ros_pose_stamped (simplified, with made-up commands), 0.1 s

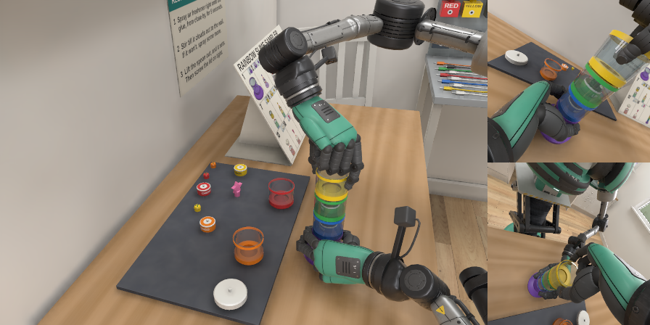R 442 -102 184, 0 0 -100, -73 69 0, 32, tips 15 15 125, 15 79 126, 6 44 68, -10 40 60, -21 39 54. L 445 -115 39, 9 -93 -36, -99 -10 2, 39, tips 15 -16 124, 24 -68 125, 6 -73 125, -10 -44 55, -22 -42 51. Base. Camera 536 456 558, 9 -84 -53, -100 -7 -4
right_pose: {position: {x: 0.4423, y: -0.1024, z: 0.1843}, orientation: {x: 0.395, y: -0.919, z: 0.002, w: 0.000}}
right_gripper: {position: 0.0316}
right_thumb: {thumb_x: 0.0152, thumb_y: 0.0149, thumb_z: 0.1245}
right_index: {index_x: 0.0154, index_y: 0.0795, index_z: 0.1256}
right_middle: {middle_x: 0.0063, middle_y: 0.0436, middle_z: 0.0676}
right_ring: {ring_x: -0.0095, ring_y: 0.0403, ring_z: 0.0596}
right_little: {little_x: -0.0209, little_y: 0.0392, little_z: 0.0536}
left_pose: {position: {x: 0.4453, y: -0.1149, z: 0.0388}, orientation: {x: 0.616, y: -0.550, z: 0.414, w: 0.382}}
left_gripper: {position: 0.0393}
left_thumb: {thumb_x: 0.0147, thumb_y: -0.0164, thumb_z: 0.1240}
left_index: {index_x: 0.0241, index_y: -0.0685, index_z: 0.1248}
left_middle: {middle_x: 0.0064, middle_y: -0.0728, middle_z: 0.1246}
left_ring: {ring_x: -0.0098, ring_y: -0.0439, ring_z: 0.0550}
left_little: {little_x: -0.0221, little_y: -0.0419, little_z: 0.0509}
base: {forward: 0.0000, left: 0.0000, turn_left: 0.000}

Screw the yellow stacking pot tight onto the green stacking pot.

right_pose: {position: {x: 0.4425, y: -0.1024, z: 0.1839}, orientation: {x: 0.301, y: -0.954, z: 0.002, w: 0.001}}
right_gripper: {position: 0.0167}
right_thumb: {thumb_x: 0.0162, thumb_y: 0.0342, thumb_z: 0.1215}
right_index: {index_x: 0.0172, index_y: 0.0595, index_z: 0.1225}
right_middle: {middle_x: 0.0063, middle_y: 0.0436, middle_z: 0.0646}
right_ring: {ring_x: -0.0095, ring_y: 0.0413, ring_z: 0.0566}
right_little: {little_x: -0.0209, little_y: 0.0402, little_z: 0.0516}
left_pose: {position: {x: 0.4453, y: -0.1149, z: 0.0388}, orientation: {x: 0.615, y: -0.548, z: 0.416, w: 0.385}}
left_gripper: {position: 0.0246}
left_thumb: {thumb_x: 0.0159, thumb_y: -0.0514, thumb_z: 0.1140}
left_index: {index_x: 0.0215, index_y: -0.0518, index_z: 0.1198}
left_middle: {middle_x: 0.0052, middle_y: -0.0569, middle_z: 0.1196}
left_ring: {ring_x: -0.0099, ring_y: -0.0436, ring_z: 0.0550}
left_little: {little_x: -0.0218, little_y: -0.0419, little_z: 0.0510}
